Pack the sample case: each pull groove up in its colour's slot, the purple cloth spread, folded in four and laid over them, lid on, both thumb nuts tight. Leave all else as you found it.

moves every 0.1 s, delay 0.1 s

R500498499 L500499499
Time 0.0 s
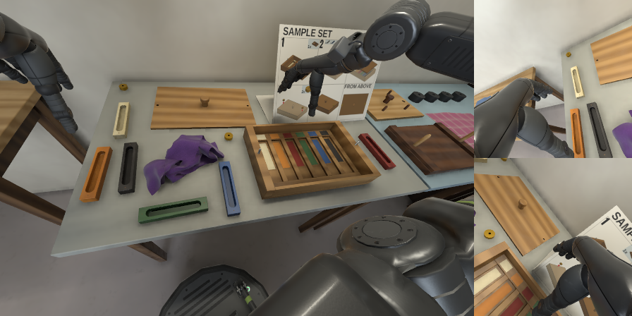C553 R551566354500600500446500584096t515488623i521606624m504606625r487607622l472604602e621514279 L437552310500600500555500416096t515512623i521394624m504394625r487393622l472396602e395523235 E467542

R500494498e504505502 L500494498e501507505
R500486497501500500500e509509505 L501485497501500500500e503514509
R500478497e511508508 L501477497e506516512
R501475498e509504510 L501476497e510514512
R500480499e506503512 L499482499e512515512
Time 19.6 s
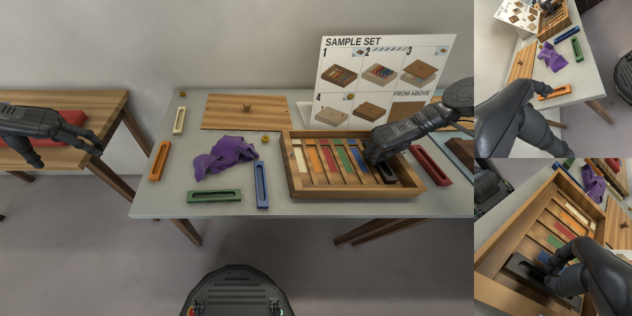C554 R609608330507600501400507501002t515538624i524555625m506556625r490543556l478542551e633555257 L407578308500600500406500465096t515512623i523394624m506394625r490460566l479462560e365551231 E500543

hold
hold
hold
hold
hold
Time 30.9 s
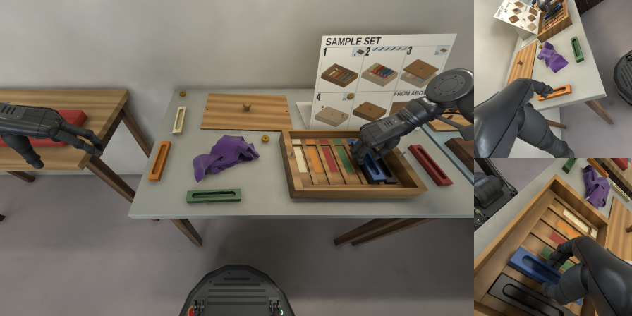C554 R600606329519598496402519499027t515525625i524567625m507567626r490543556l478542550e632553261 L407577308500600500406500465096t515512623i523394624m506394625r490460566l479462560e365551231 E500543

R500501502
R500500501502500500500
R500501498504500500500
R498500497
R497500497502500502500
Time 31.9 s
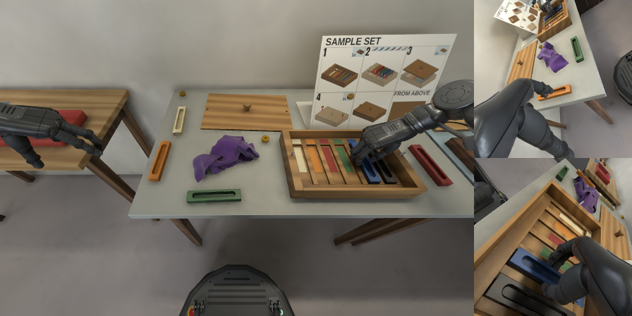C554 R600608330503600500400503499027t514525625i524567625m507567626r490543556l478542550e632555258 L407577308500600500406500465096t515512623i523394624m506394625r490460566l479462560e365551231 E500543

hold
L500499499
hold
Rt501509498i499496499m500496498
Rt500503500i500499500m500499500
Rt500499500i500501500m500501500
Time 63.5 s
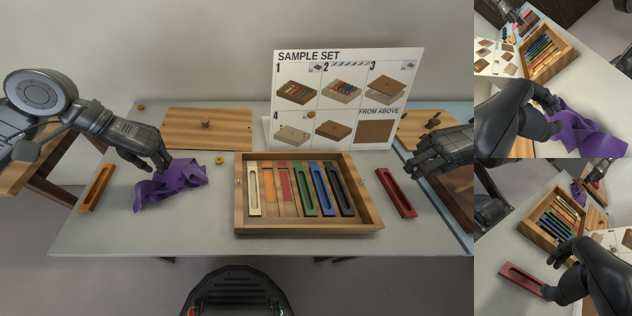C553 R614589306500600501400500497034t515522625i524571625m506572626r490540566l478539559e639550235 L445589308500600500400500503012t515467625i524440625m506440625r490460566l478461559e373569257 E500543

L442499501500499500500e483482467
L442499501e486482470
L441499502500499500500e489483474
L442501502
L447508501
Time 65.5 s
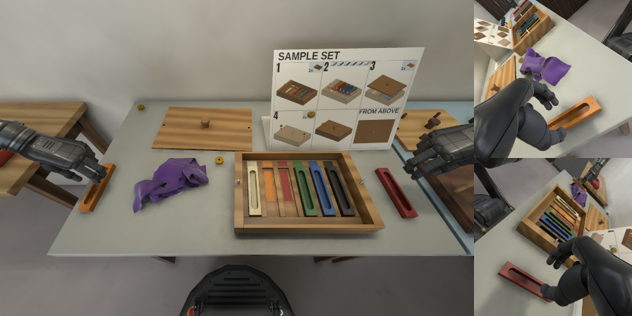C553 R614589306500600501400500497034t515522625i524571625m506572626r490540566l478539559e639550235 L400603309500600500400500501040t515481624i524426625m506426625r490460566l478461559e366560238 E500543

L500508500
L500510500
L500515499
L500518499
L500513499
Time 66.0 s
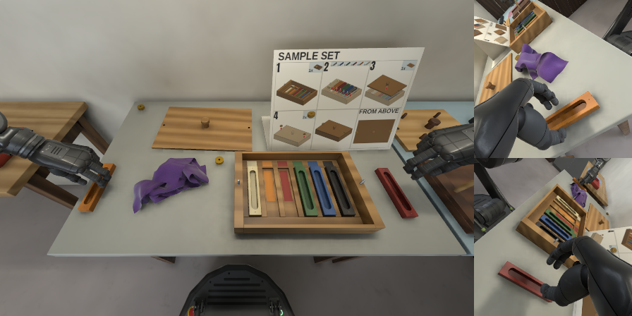C553 R614589306500600501400500497034t515522625i524571625m506572626r490540566l478539559e639550235 L400609309500600500400500501041t515482625i524425625m506425625r490460566l478461559e366561238 E500543

hold
hold
hold
Lt500494500i500504500m500505500
L500499500
Lt500495500i500504500m500505500
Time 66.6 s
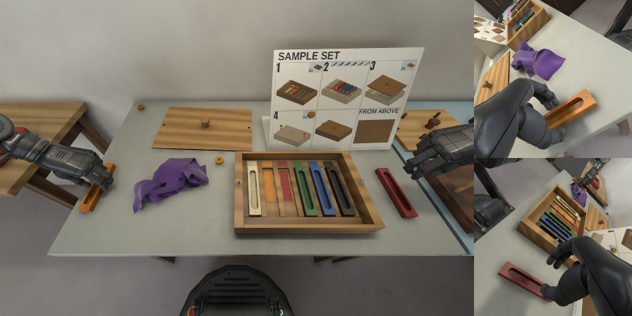C553 R614589306500600501400500497034t515522625i524571625m506572626r490540566l478539559e639550235 L400611309500600500400500501036t515479625i524428625m506428625r490460566l478461559e366562237 E500543

Lt500495500i500504500m500505500
Lt500496500i500504500m500505500
Lt499500500i500504500m500501500
Lt500497499i500499500m500501499
Lt500492498i500501500m500503499r500500499l501500499
Lt501487497i499503499m500505498r500500497l501500497
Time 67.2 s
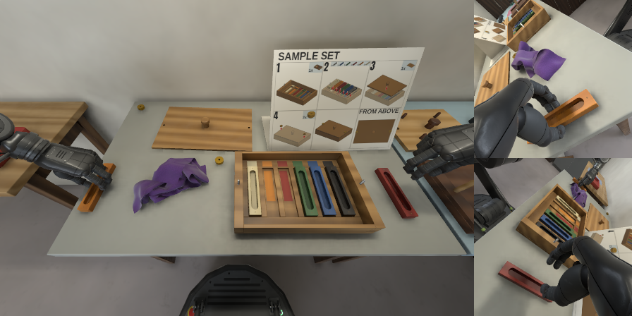C553 R614589306500600501400500497034t515522625i524571625m506572626r490540566l478539559e639550235 L400611309500600500400500501029t515475625i524431625m506432625r490460566l478461559e366562237 E500543

Lt501488497i499505499m500506498
L500490499m499507498r500500497l501500497
L500475499i500505499r500500497
L501459500r500500497l500500498
L503449500500500501500r500500497l500500498
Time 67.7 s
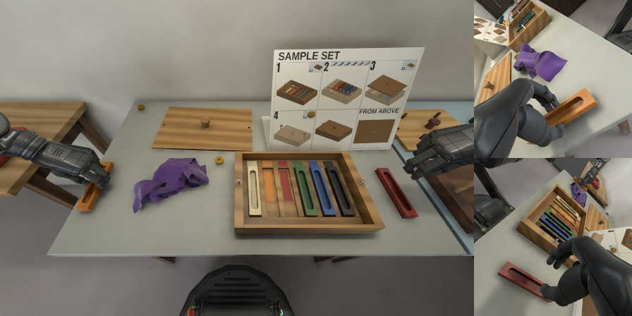C553 R614588306500600501400500497034t515522625i524571625m506572626r490540566l478539559e639550235 L400607309500600500400500501027t515473624i523431625m506432625r490460562l479461555e366561237 E500543

L515453499500500502500
L534466498499500502500r500499497l500499498
L551483497499500502500e505506518
L559492498499500503500e507509522
L561497497r499499499l500499499
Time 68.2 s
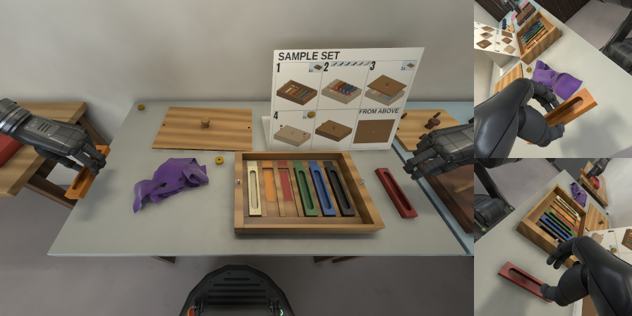C553 R614589306500600501400500497034t515522625i524571625m506572626r490540566l478539559e639550235 L411589309497600499400497501027t515473624i524432625m506432625r490459558l479460552e367561243 E500543

L561499497500499502500
L562500497500499502500
L561499497499500502500t500489498r500499499l500499499
L561499497499500502500
L560499497500500502500
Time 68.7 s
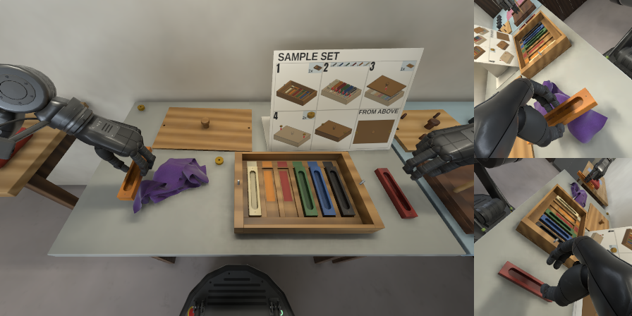C553 R614589306500600501400500497034t515522625i524571625m506572626r490540566l478539559e639550235 L445589308492600498400492500027t515474624i524432625m506432625r490458556l478458551e377570264 E500543

L560499497500500502500
L561499497500500502500
L561499497
L561499496500500502500e544499540
L560499496500500502500
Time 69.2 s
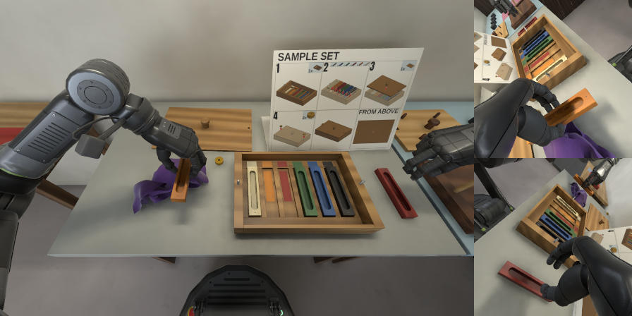C553 R614589306500600501400500497034t515522625i524571625m506572626r490540566l478539559e639550235 L472589307488599497401488500027t515474625i524432625m506432625r490458556l478458551e392573281 E500543

L560499497500499502500
L560499497500499501500
L559499497500500502500
L560499497500500502500
L559500497500500502500
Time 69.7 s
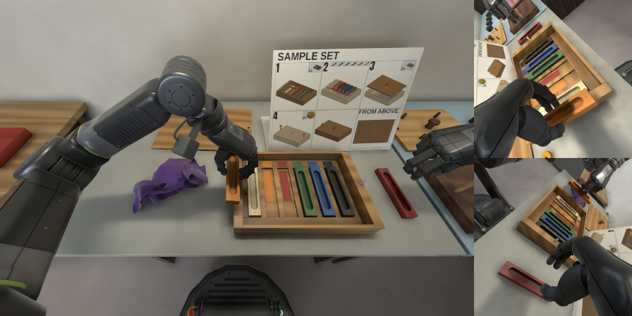C553 R614589306500600501400500497034t515522625i524571625m506572626r490540566l478539559e639550235 L502589306483599496401483500027t515474625i524432625m506432625r490458556l478458551e418571298 E500543

L551508497500500501500
L537521497
L522532498500500500500
L508536499
L501529500
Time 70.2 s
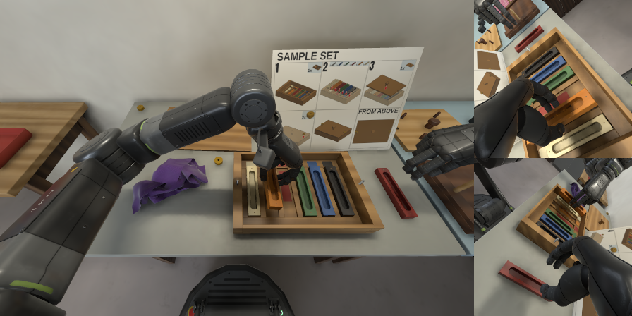C553 R614589306500600501400500497034t515522625i524571625m506572626r490540566l478539559e638550235 L524596305480598496402480500027t515474625i524432625m506432625r490458556l478458551e438572302 E500543

L498515500
hold
hold
hold
L499502499
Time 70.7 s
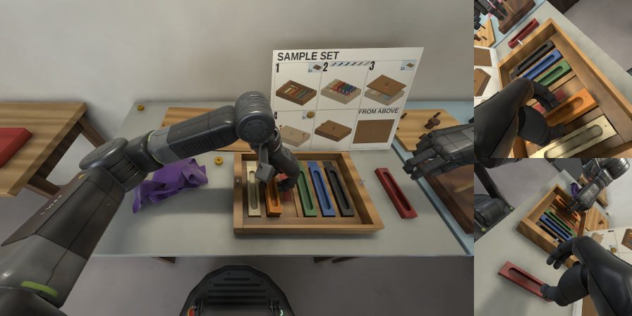C553 R614589306500600501400500497034t515522625i524571625m506572626r490540566l478539559e638550235 L525604305481598496402481500027t515474625i524432625m506432625r490458556l478458551e437576301 E500543

L499505499500501499500
L499506498
L499504499
L499502501
L499501502
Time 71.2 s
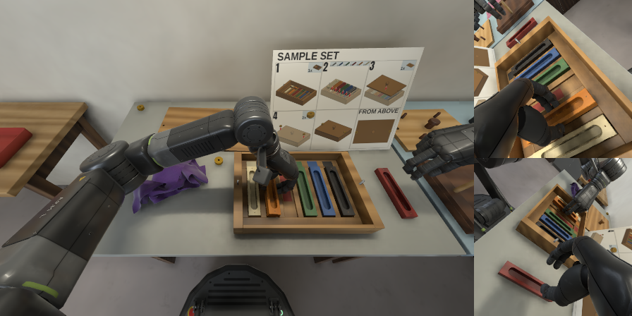C553 R614589306500600501400500497034t515522625i524571625m506572626r490540566l478539559e638550235 L525607305481598496402481501027t515474625i524432625m506432625r490458556l478458551e437578300 E500543

L499501501502500500500
L499501498504500500500t500489497i499506498m501506498r500499500
L501500497
L502500498502500499500
L499501499501500491500
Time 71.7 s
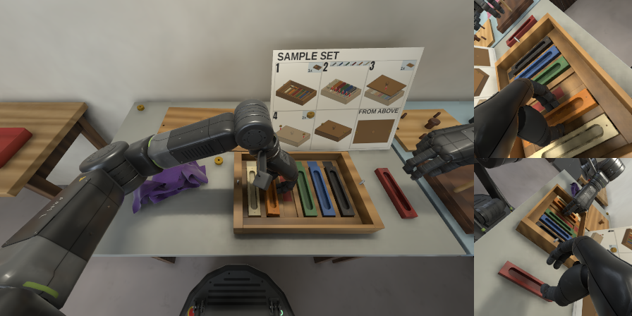C553 R614589306500600501400500497034t515522625i524571625m506572626r490540566l478539559e638550235 L525607305481598499402481500027t515474624i524432625m507432625r490457556l478458551e436578300 E500543

L495503499500500483500
L493502499500500485500
hold
hold
hold
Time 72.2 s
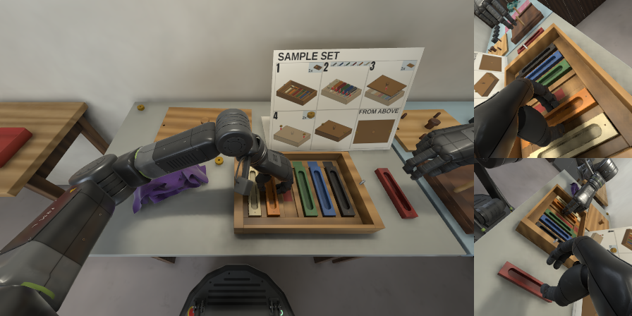C553 R614589306500600501400500497034t515522625i524571625m506572626r490540566l478539559e639550235 L525608305498600500400498500027t515474624i523432625m507432625r490457556l478458551e429585296 E500543

hold
R499510499499500500500t500496500i499504500m500503500 Lt500494499i500502500m500503499
R499521499 Lt500499500i500500501m500500501
R499530499t500497500 Lt500501500i500499500m500499500
R499527499 L499497499t500502500i500499500m500499500
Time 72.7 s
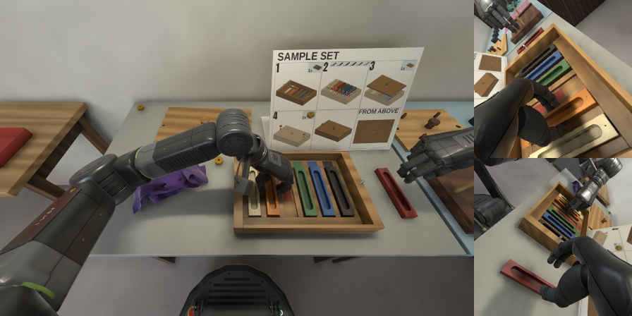C553 R614594306500600500400500497040t515519625i523574625m506575626r490540566l478539559e639550235 L525608305498600500400498500029t515475625i524431626m507431626r490457556l478458551e429584296 E500543

R499517499 L499483499t500502500i500498499m500498499
R499505499 L498467499500499499500
L493454500500497499500t500502500i500499500m500498500r500501502l500501502e499474510
L483451500500495500500r500503504l500501503
L465460501500493500500m499499500r500502506l501502506
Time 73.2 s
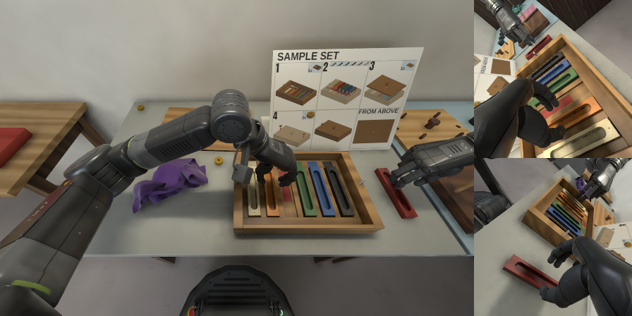C553 R614601306500600500400500497041t515519625i523575625m506575626r490540566l478539559e638551235 L523595305499600500400499498034t515477625i524429625m507429625r490458557l478459552e429579299 E500543

R499499499 L451476502500493500500r500500504l500501504
L441486503500492499500r500500503l500500502
L440490503500493500500i500499500r500500502l500500502
L439491502500493500500r500500502
L440491502500493500500r500500502
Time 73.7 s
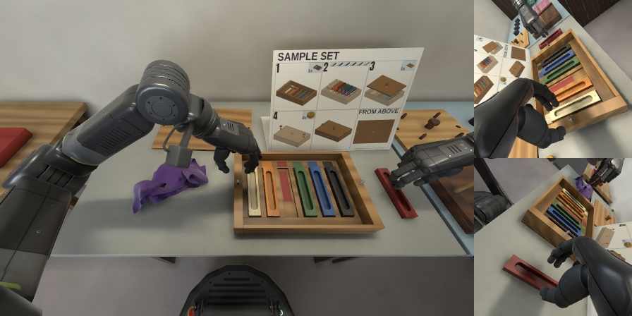C553 R614601306500600500400500497041t515519625i523575625m507575626r490540566l478539559e639551235 L498585307499600500401499485035t515478625i524429625m506428625r490459563l478460557e410573294 E500543

L439491503500492500500r500500502l501500501
L440491503499493500500
L440491503499493500500
L441491503500493500500l500501501
L439491503500492500500
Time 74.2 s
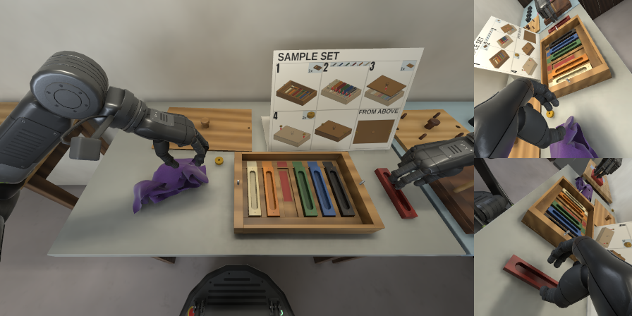C553 R614601306500600500400500497041t515519625i523575625m506575626r490540566l478539559e639551235 L469581308500600500404500472035t515478625i524428625m506428625r490459566l479460559e387571276 E500543

L444492502500493500500
L462494501
L484497500
hold
hold
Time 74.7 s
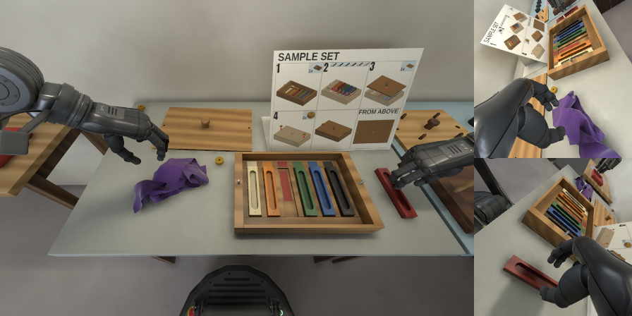C553 R614601306500600500400500497041t515519625i523575625m507575626r490540566l478539559e639551235 L451578309501600500406501465035t515478625i524428625m506428625r490459566l479461559e374567260 E500543

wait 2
R499498499
L499500500
R499498499
hold
L499499499
